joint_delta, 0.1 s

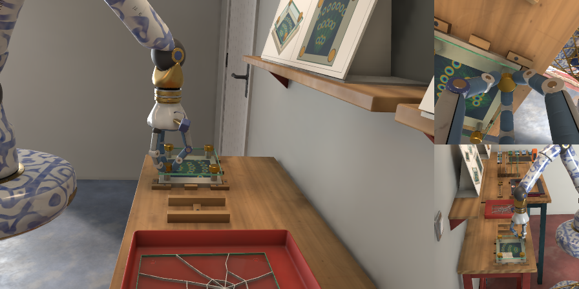R joints 29 26 47 120 -27 45 -139, 436 72 52, 0 0 -100, -100 9 0, 19, tips 0 -17 147, 15 9 146, -15 9 147. Torso joints 498. Base. Camera 462 -717 342, 11 95 -29, 99 -10 6

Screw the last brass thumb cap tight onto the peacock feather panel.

R445476429501551487749485t500518491i480488488m520488487 B500500500
